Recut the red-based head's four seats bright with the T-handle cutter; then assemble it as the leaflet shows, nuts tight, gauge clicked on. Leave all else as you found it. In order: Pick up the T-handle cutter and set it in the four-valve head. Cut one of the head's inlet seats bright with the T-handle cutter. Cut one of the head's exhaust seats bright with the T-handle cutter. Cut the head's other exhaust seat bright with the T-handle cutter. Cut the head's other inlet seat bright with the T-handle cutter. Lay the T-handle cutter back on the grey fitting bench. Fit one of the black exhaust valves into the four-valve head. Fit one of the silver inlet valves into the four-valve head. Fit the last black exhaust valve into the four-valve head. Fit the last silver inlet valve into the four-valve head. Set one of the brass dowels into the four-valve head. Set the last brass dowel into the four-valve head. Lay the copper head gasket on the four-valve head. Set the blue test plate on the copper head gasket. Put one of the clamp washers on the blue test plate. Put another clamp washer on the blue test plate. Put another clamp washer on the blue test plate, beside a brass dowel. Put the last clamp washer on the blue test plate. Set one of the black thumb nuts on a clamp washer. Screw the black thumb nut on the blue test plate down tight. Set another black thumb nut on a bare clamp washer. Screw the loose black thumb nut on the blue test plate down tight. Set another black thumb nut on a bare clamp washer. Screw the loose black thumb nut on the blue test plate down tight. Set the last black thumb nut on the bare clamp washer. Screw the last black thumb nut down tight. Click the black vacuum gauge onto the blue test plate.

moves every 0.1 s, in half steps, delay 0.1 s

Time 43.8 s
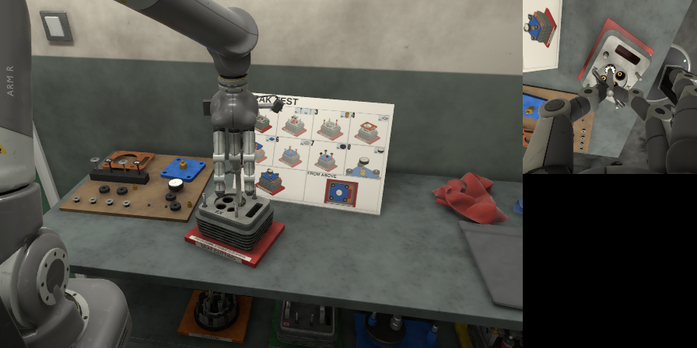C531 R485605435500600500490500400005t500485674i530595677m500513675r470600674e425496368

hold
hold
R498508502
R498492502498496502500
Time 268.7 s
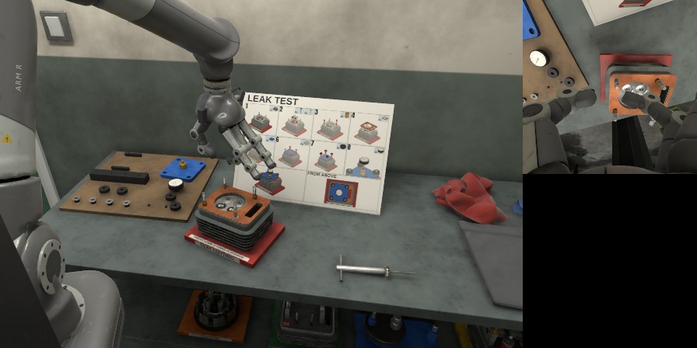C531 R472612456499600501584501445036t500469658i530625657m500528660r470625657e417502384

R431506602500504500500
R431506602502506501500
R431504602503506499500
R434508601501504498500
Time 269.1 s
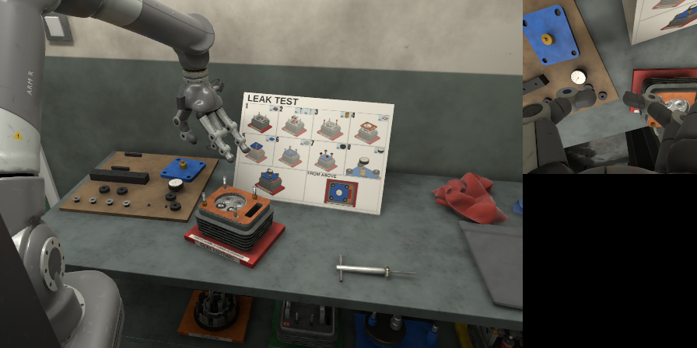C531 R455613481499600500581501441036t500469658i530625657m500528660r470625657e410514400

R434516601500504500500
R439538594502504501500
R446558580
R466572553502502501500
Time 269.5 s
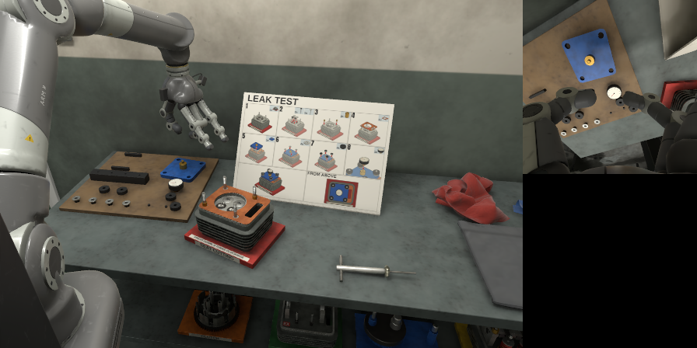C531 R442617500500600499579499439036t500469658i530625657m500528660r470625657e407525411

R484574530
R496558511
R499536502503502499500
R501516498
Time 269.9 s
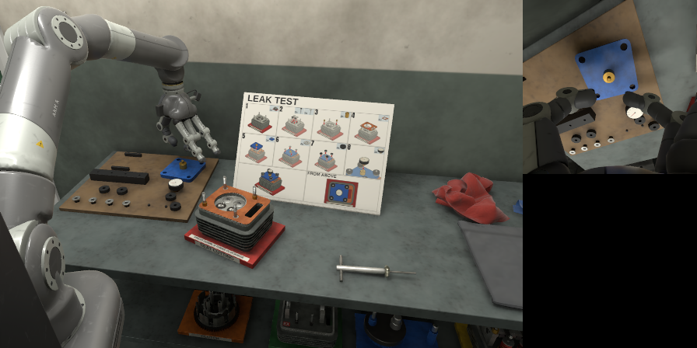C531 R437633508500600499579500438036t500469658i530624657m500528660r470625657e406537419

R503504499502500501500
hold
hold
R500514500
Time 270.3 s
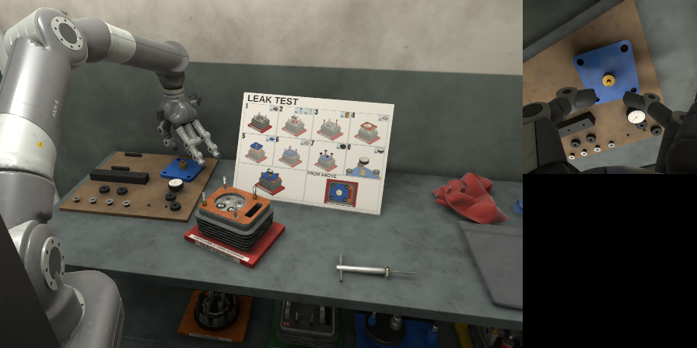C531 R437634508500600500578500438036t500469658i530624657m500528660r470625657e406536419

R500530500
R502550501
R502560501
R500554500
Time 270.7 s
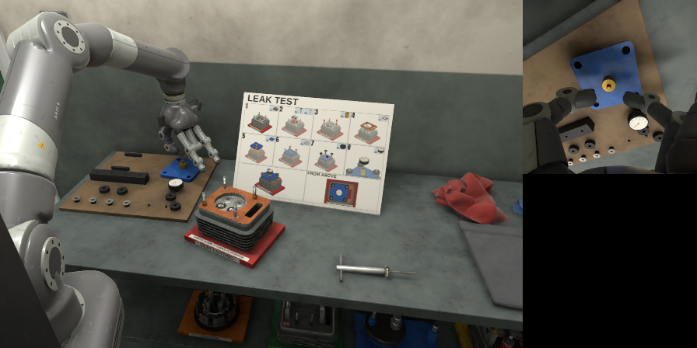C531 R437642508500600500578500438036t500469658i530624657m500528660r470625657e406540421

R500534500
R498516499
R500504500
hold
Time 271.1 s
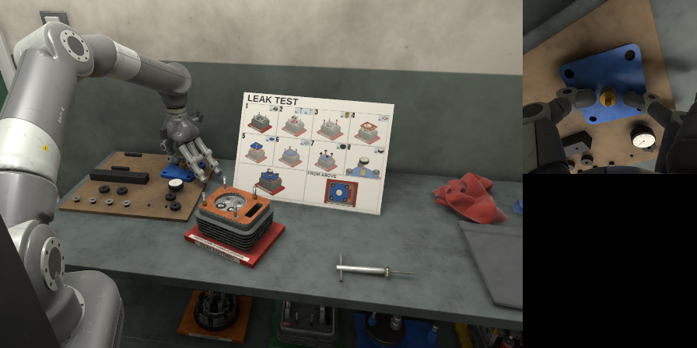C531 R437649508500600500578500438036t500469658i530624657m500528660r470625657e406542422

hold
hold
Rt500506500m500496500
Rm500495500
Rt500506500
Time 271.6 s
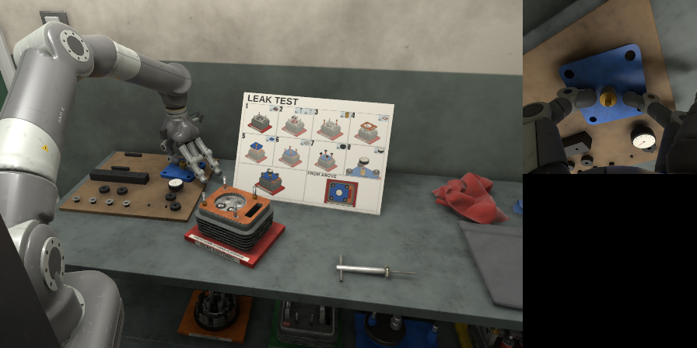C531 R437649508500600500578500438032t500471658i530624657m500527660r470625657e406542422

Rm500495500
Rt500497500m500495500
Rt500497500
Rm500495500
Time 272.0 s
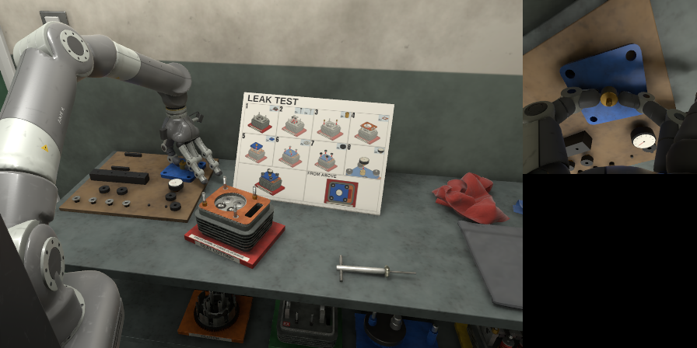C531 R437649508500600500578500438024t500473658i530624657m500520660r470625657e406542422

Rm500495500
Rt500502500m500499500
Rt500505498i500496503m500496497r500498502
Rt500508497i500493506m500492495r500493506
Rt500508497i500493506m500490495r500491508
R500496500t500508497i500492506m500489495r500491507
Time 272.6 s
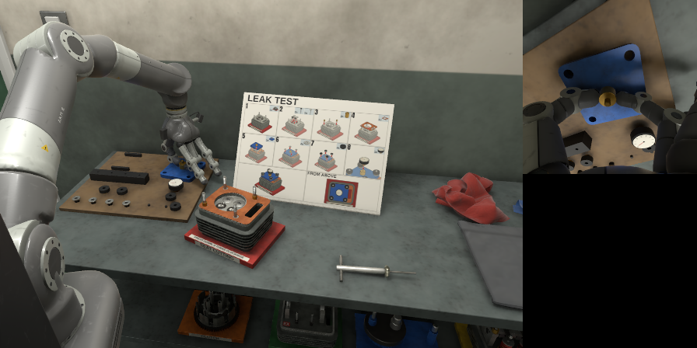C531 R437649508500600500578500438019t500475657i530620661m500517659r470621661e406542422

R500486500i500492506r500492506
R501470498i500492506r500493505
R503440493i500492505m500489495r500497502
R509414484500498500500i500492505
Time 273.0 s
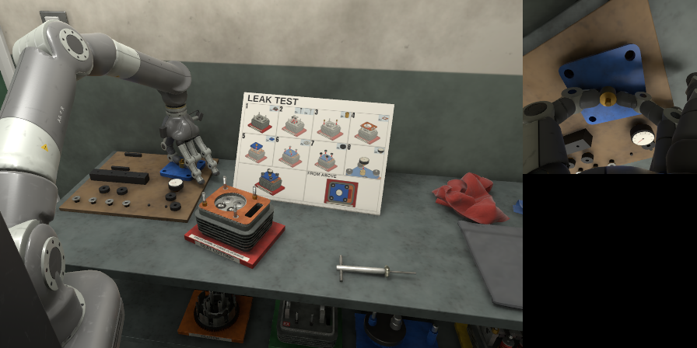C531 R437645508500600500578500438019t500475658i530611668m500517660r470608670e406539420

R523402464500492500500i500492505r500501499
R537408439500484500500i500492505
R549426416498468499500
R556446404498452499500
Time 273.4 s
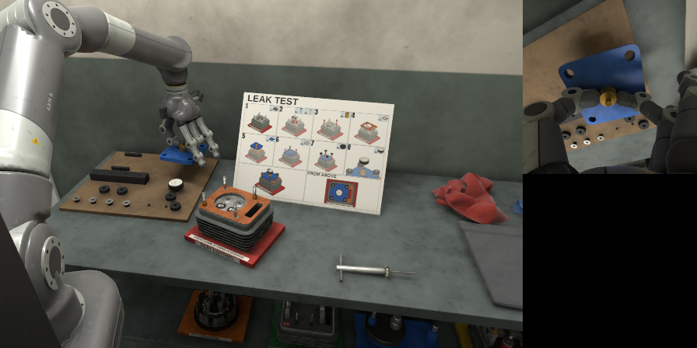C531 R443626498500600501584500446019t500475658i530601674m500517660r470603673e408523409

R558462398498438499500
R561468395498430499500
R562468393497428501500
R562468393497426501500
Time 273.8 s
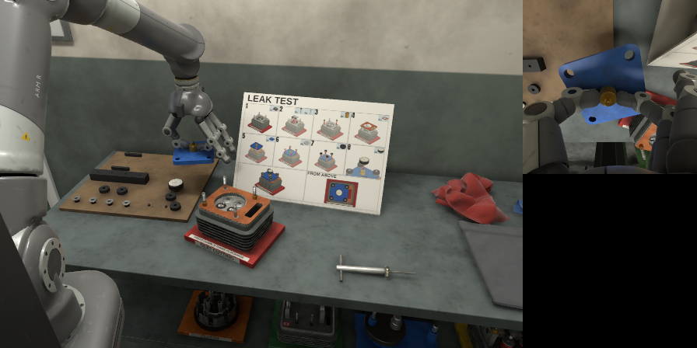C531 R456618476500600501600500491019t500475658i530599675m500517660r470603674e416507392

R561470395498428499500
R559470396498432499500
R559472396498438499500
R558478398497448501500
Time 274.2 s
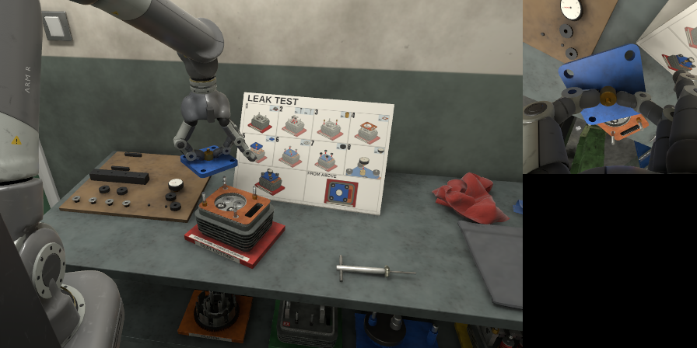C531 R468612456500600501593499538019t500475658i530599675m500517660r470603674e422500379

R552492413497466501500
R539506434498482499500
R521518463498492499500
R508522486
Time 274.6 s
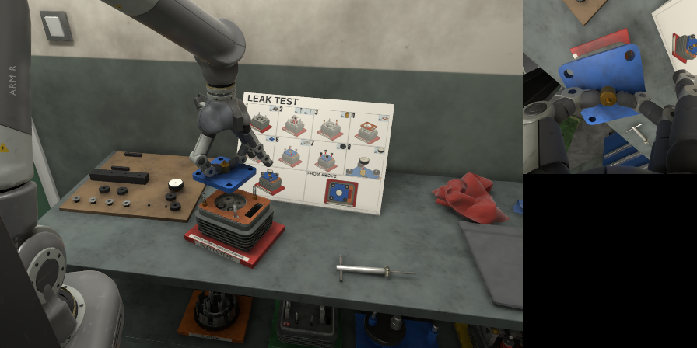C531 R479611437500600501578500562019t500475658i530599675m500517660r470603674e425495367

R503516499
hold
hold
hold
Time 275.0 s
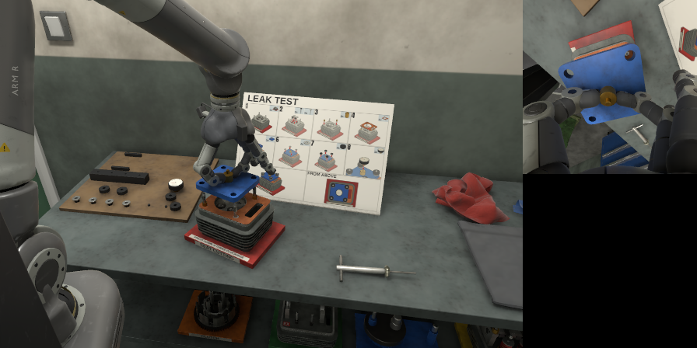C531 R480614435500600500578500563019t500475658i530599675m500517660r470603674e426496368

R500506500501498496500
R499516497502496494500
R499524497
R500526500
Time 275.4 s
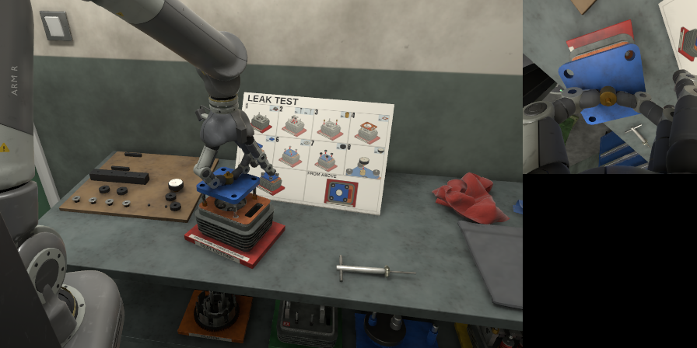C531 R480617435502600501576498564019t500475658i530599675m500517660r470603674e426496369

R502526501
R500524500
R501520498
R503514497
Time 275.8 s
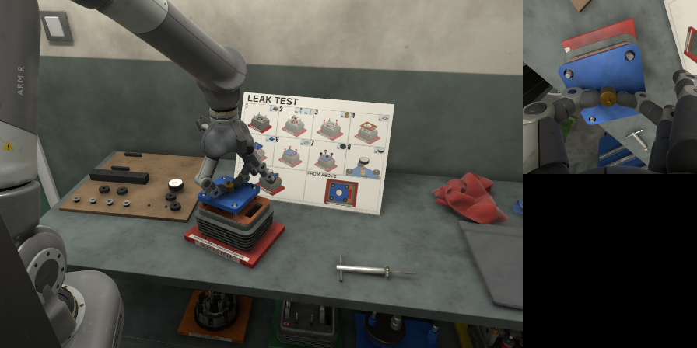C531 R480623435502600501577498564019t500475658i530599675m500517660r470603674e427497372

R503506499
R501500503
R499498504
R497498503
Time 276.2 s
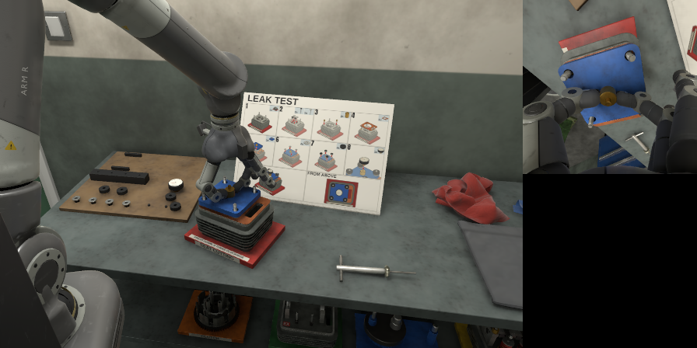C531 R480625435502600501577498564019t500475658i530599675m500517660r470603674e427498373

R494496500
R494496498
R495498496
R498498495
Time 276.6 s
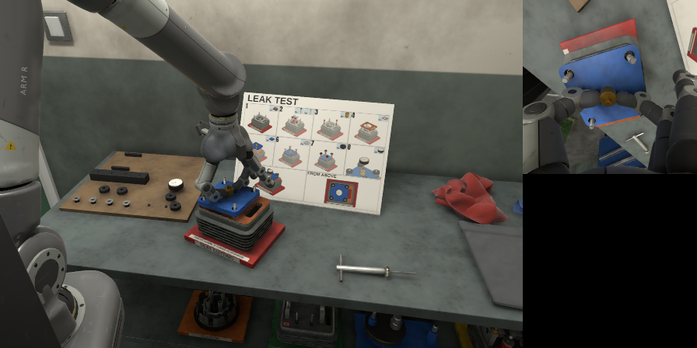C531 R480625435502600501577498564019t500476658i530599675m500517660r470603674e427498372

R500498496
R501498496
R505500498
R504500500
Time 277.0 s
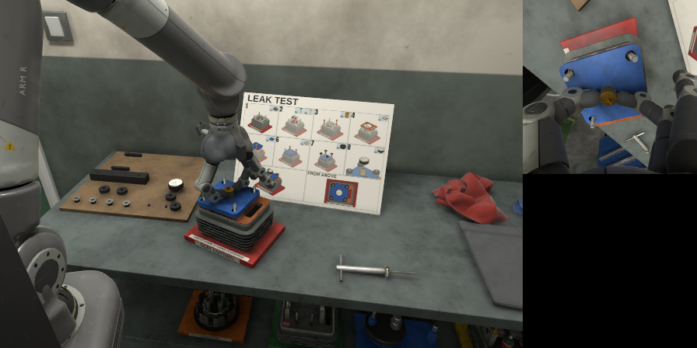C531 R480625434502600501577498564018t500476658i530599675m500517660r470603674e427498372

R501500503
R497500503
hold
hold
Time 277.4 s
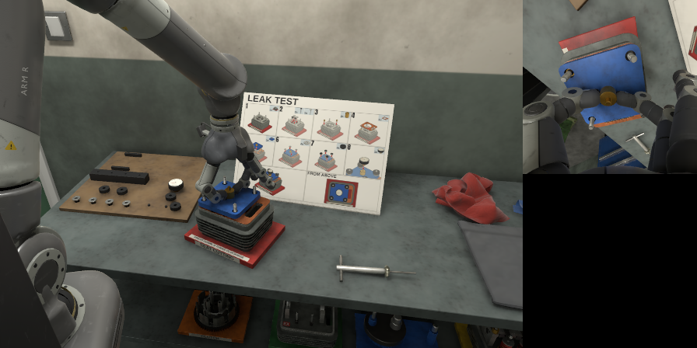C531 R480626435502600501577498564018t500476658i530599675m500517660r470603674e427498373

hold
R500500500
R500502500
hold
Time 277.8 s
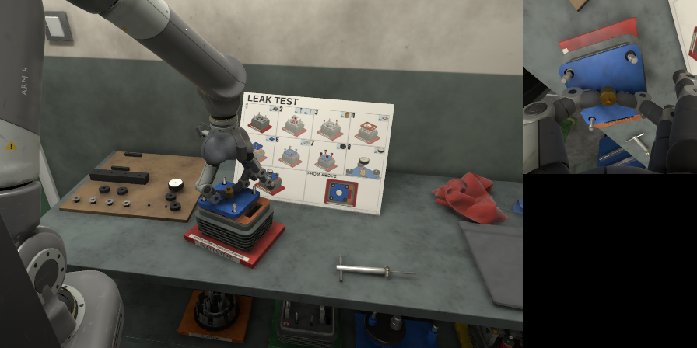C531 R480626435502600501577498564018t500476658i530599675m500517660r470603674e427498373

hold
R500500500t500505498m500491495r500504498
Rt500502499m500497498r500502499
Rt500499500m500501500r500499500
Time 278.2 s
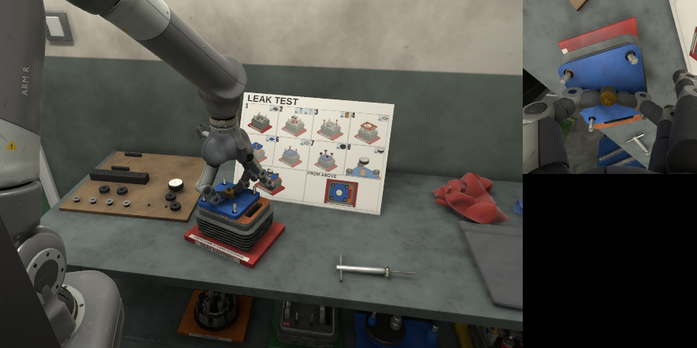C531 R480626435502600501577498564019t500475658i530599675m500518660r470605672e427498373

Rt500498500m500502500r500498501
Rt500497500m500503500
Rt500496500m500504500r500497502
Rt500493501i500512492m500508500r500511493
Rt500496500i500519488m500506500r500516489
Rt500499500i500520487r500514490
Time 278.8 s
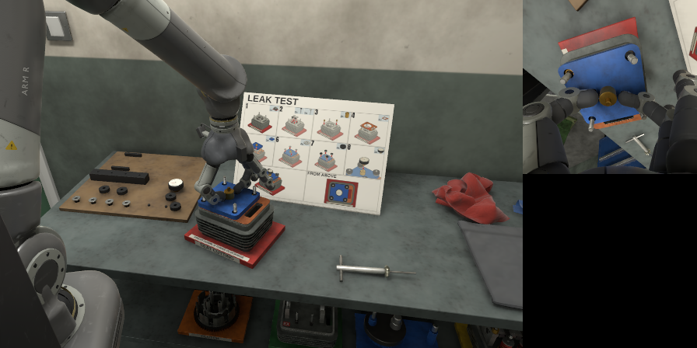C531 R480626435502600501577498564032t500470658i530604672m500525660r470607671e427498373

Rt500502500i500514489r500507495
R500498500i500507494r500507494
R500488500t500501500r500507494
R498472499i500503497r500505496
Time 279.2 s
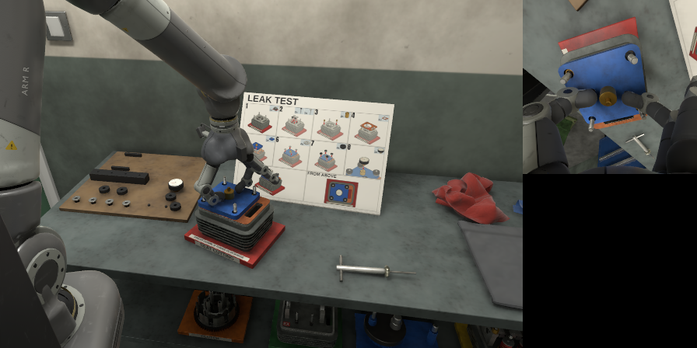C531 R480626435502600501577498564033t500471658i530619662m500527660r470619662e427498373

R496446500500502500500i500505496r500505496
R488428504r500504497
R465428512500504500500
R442444520i500505496
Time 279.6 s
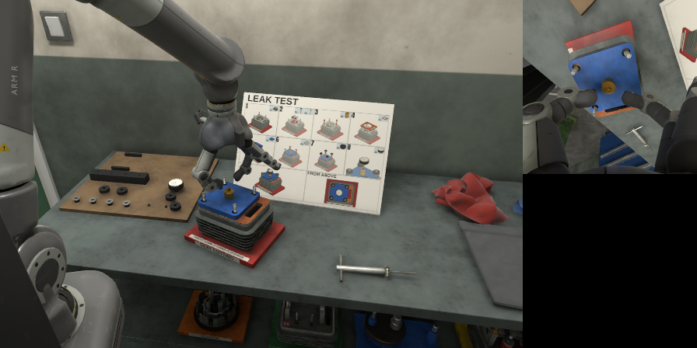C531 R478613435502600502577497563033t500471658i530621660m500527660r470623658e424494365

R417480529499504502500
R402512534497506501500i500502498
R395534536497508501500
R395544537499508502500
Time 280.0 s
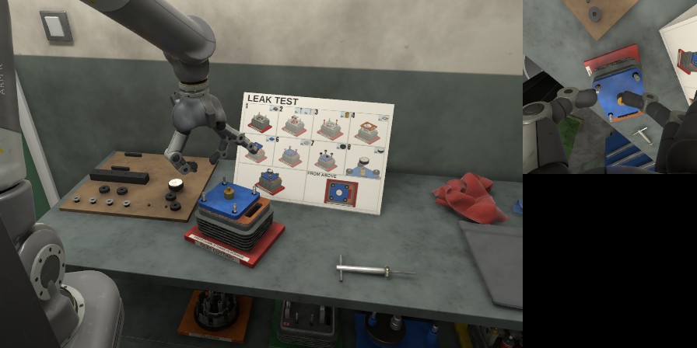C531 R459611442502600501580498560033t500471658i530625657m500527660r470624657e419494364

R395548536501508503500
R395548536501508503500
R395546536501508503500
R395546536501508503500
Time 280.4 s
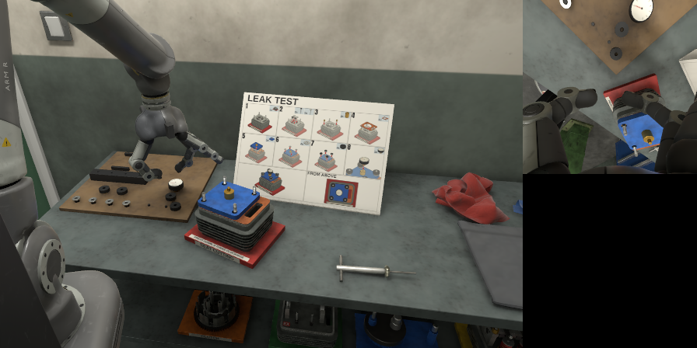C531 R436621449501600500584499554033t500471658i530625657m500527660r470625657e414497372

R395546536499508502500
R397546536500508500500
R397548536502506501500
R400546533501506503500
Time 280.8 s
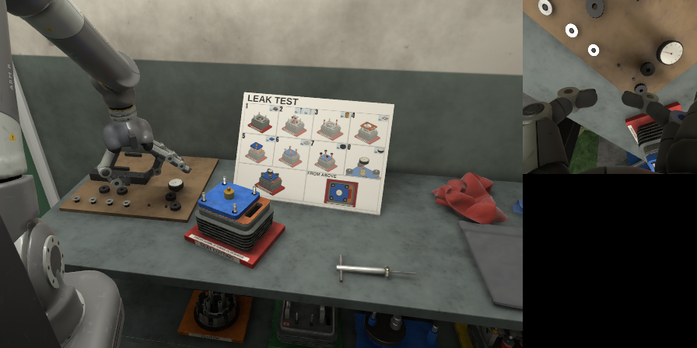C531 R416630457501600499587499550033t500471658i530625657m500527660r470625657e408500379

R413542528
R428536523502502501500
R455528514
R480522507
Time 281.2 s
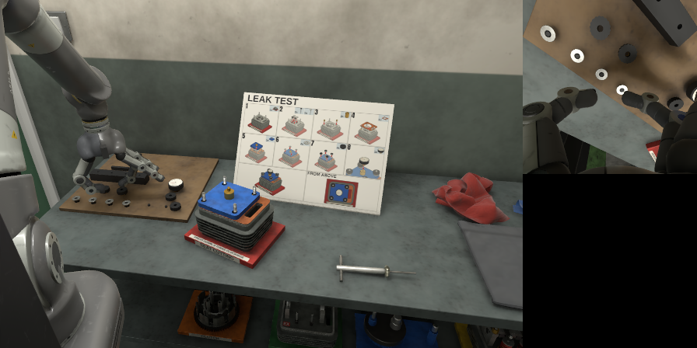C531 R395640463501600499588499547033t500471658i530625657m500527660r470625657e398508389

R497512503501500503500
hold
hold
hold
